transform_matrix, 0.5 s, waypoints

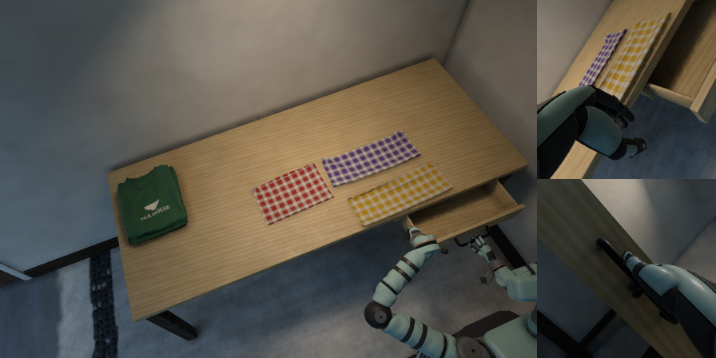R 520 -187 670, 76 -1 -65, 65 -1 76, 0, tips 54 80 67, 19 67 88, 4 71 93. L 578 153 913, -5 2 -100, -94 33 6, 26, tips 13 -20 105, 17 -59 105, 3 -59 105. Base. Camera 223 761 2394, 50 -11 -86, -36 -93 -9
right matrix: 0.010 0.653 0.757 0.520 1.000 -0.007 -0.007 -0.187 0.001 0.757 -0.653 0.670; gripper: 0.000; thumb: 0.054 0.080 0.067; index: 0.019 0.067 0.088; middle: 0.004 0.071 0.093
left matrix: -0.336 -0.940 -0.055 0.578 -0.942 0.335 0.023 0.153 -0.003 0.060 -0.998 0.913; gripper: 0.026; thumb: 0.013 -0.020 0.105; index: 0.017 -0.059 0.105; middle: 0.003 -0.059 0.105
base: 0.000 0.000 0.000

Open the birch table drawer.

right matrix: 0.008 0.642 0.767 0.503 1.000 -0.004 -0.007 -0.187 -0.001 0.767 -0.642 0.669; thumb: 0.054 0.080 0.068; index: 0.018 0.061 0.086; middle: 0.004 0.071 0.094
left matrix: -0.336 -0.940 -0.053 0.577 -0.942 0.335 0.024 0.153 -0.004 0.058 -0.998 0.913; thumb: 0.013 -0.019 0.105
